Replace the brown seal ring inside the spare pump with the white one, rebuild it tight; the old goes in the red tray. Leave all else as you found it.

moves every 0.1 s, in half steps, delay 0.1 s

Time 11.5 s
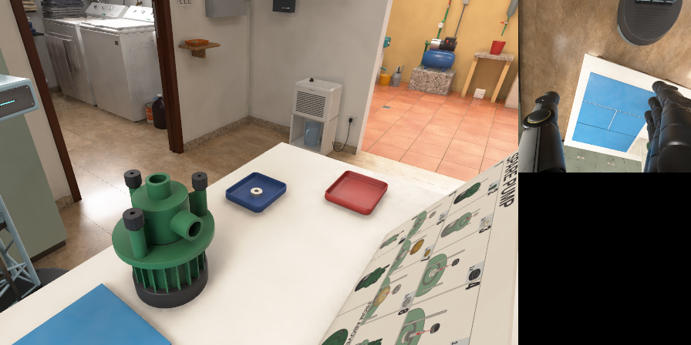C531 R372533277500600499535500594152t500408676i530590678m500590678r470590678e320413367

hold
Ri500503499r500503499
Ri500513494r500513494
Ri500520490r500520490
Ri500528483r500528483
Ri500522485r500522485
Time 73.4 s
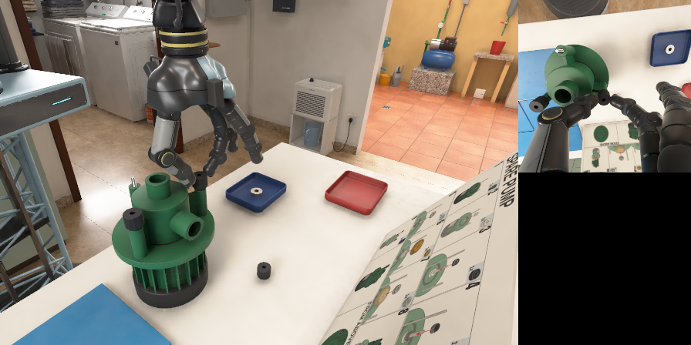C531 R479562360503600503564496576018t500477676i530595676m500519677r470598675e381429356

R502502501500402500500
R501502498500402500500
R503502499500402500500e497542446
R502502501500402500500
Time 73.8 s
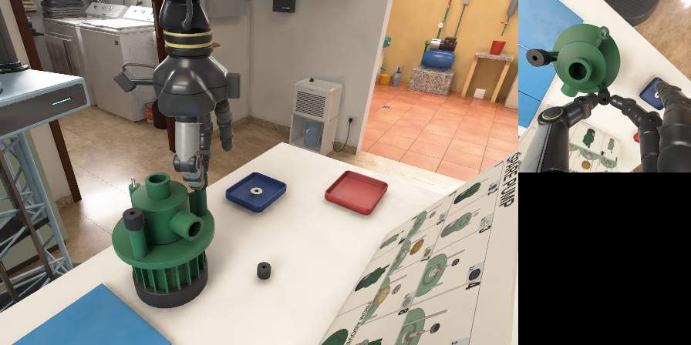C531 R479562360500600504498496600018t500478675i530594676m500519678r470595676e379437344

R500502500500420500500
R500502500499458502500
hold
hold
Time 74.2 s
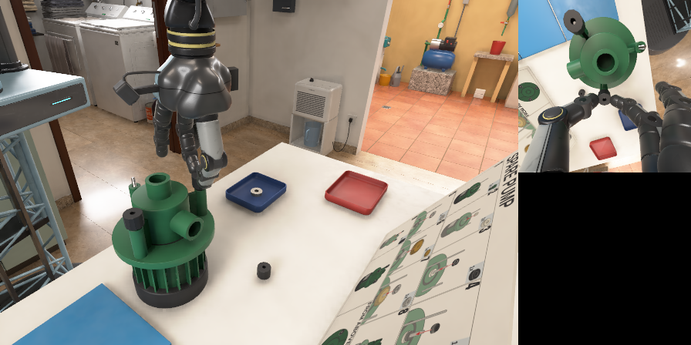C531 R479562360498600503447496584018t500478675i530594676m500519678r470595676e378443336

hold
Rt500506498m500490497
R500502500500502500500t500501500m500499500
Rt500499500m500501500
R500500500500508500500
R500498500500540500500t500499500
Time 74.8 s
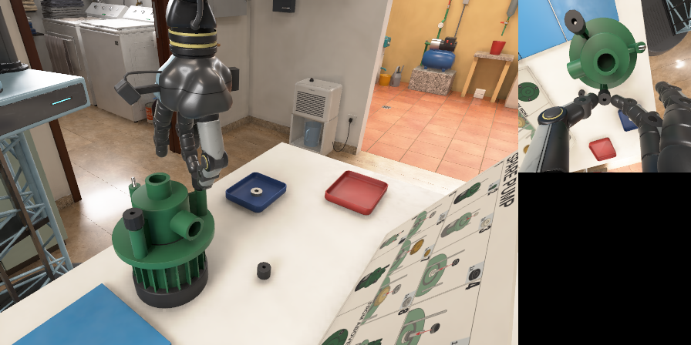C531 R479562360497600503447496585021t500477676i530594676m500521678r470595676e378443336

R499494502500576500500t500499500m500501500e499468535
R499494502500596500500t500496500m500503500
R500498500500600500500t500496499
R500500500498600499500
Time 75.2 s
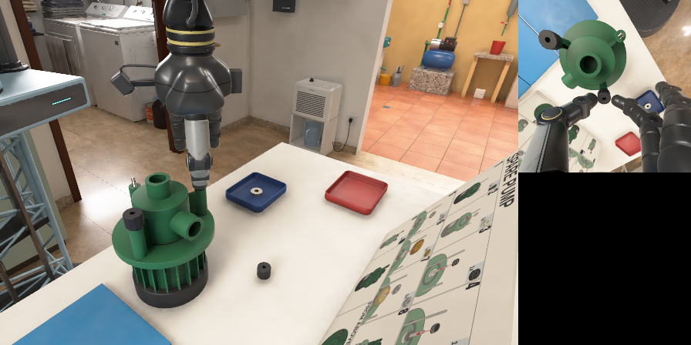C531 R479562360499600504490496599024t500475676i530594676m500523678r470595676e379438343

R500498500498600499500t500499500i500514493r500514492e508464554
R500498500500600500500i500520489m500501500r500517491
R500500500500600500500t500500501i500522486r500517490
R500500500500598500500i500516489r500515490
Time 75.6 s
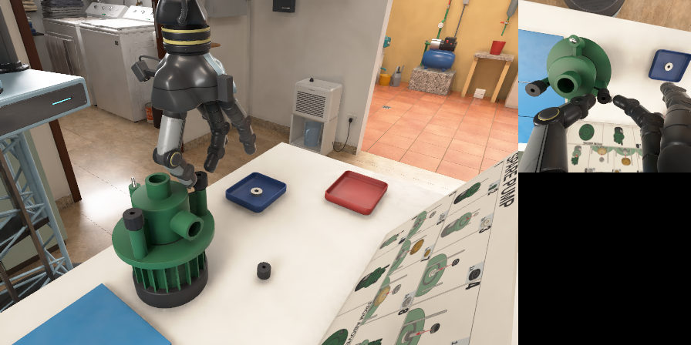C531 R479562360502600503559496581029t500473675i530606671m500525678r470605671e380430354

R499498502500596500500i500511491r500513490
R498498499500594500500i500507494r500510492e511480547
R500500500500594500500r500506495
R500500500498594499500i500505496
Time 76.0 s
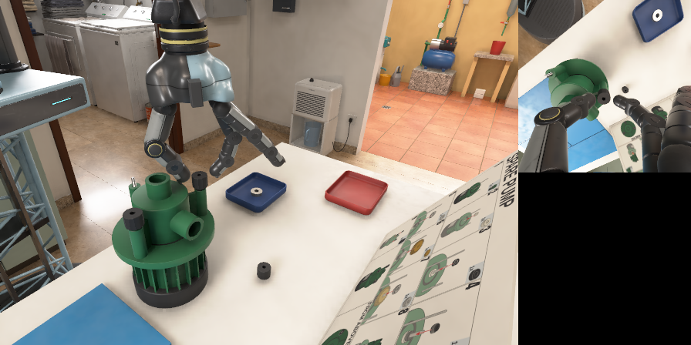C531 R479561360504600501597496522030t500472676i530621661m500525678r470621660e383424365

R500498500498592499500
R499500502500590500500e514490537
R500500500500590500500i500501499
R500500500498588499500
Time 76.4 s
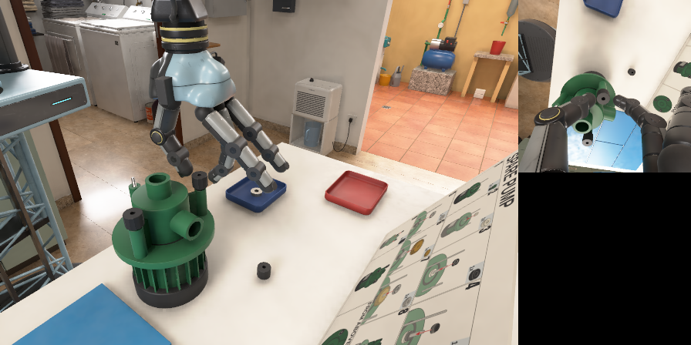C531 R479561360504600499590496456030t500472676i530625657m500525678r470625657e386421375

R499498502496586498500
R499500502495584497500
R500500500490580498500e515494538
R501500503490576498500
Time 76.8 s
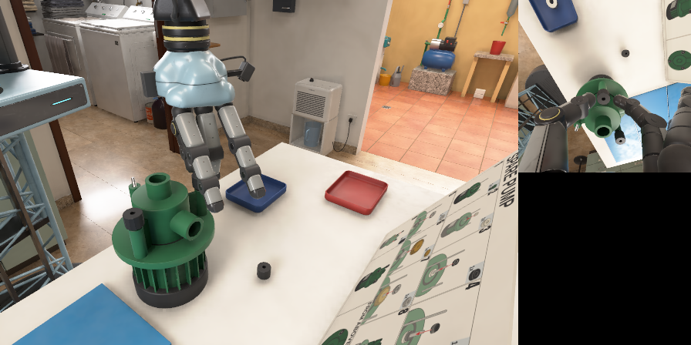C531 R479561360503600495546494411030t500472676i530624657m500525678r470625657e389420383

R501500503490578498500
R500500500494584499500
R502500501497590501500
R500500500499592502500
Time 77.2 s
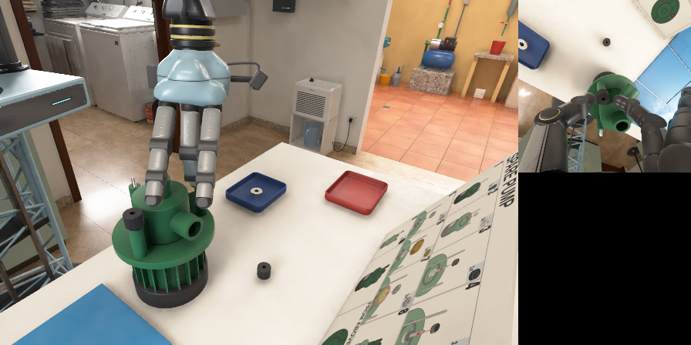C531 R479561360499599488489488401030t500472676i530624657m500525678r470625657e393419390

R502500501499594502500
R500500500499596502500e524510511
R501500498498598499500
R499504497498600499500
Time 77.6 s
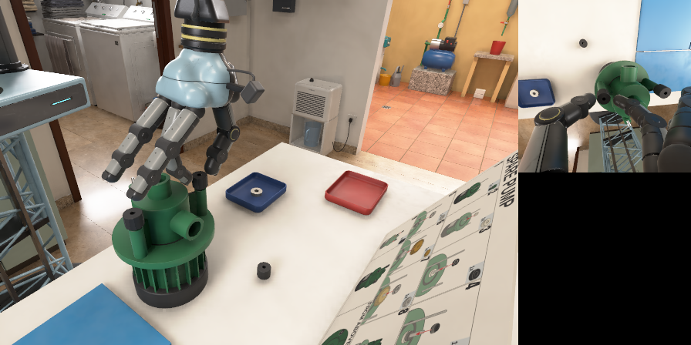C531 R479561360491599492429488431030t500472676i530624657m500525678r470625657e399421394

R500508500501590498500
R503508499501554498500
R501502498500520500500
hold
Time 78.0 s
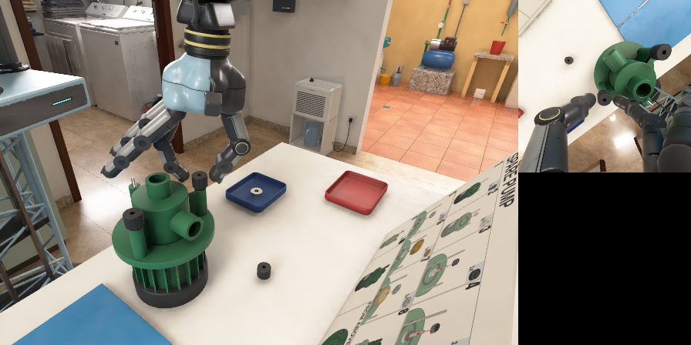C531 R479563360489599498402489483030t500472676i530624657m500525678r470625657e402423396

hold
Rt500503500m500498500
Rt500505500m500495500
Rt500505500m500495500
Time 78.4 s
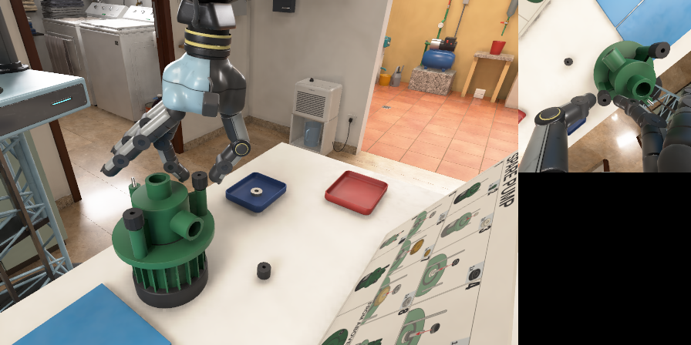C531 R479563360489599498402489485028t500474676i530624657m500525678r470625657e403423396

Rt500505500m500495500
Rt500501499m500498499
Rt500506498i500498502m500491497r500497503
Rt500510496i500494505m500484494r500493506
Rt500513495i500493506m500481492r500493506
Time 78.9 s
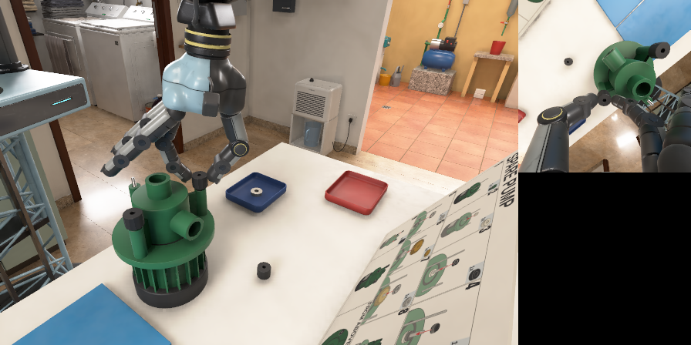C531 R479563360489599498402489484021t500477676i530624658m500521678r470624658e403423396

R500500500500490500500i500492506r500492506
R500500500500454500500t500513496i500492506m500481493r500492506
R499498502499420502500i500492506r500492506e485494484
R497498501499402502500i500492505r500492505
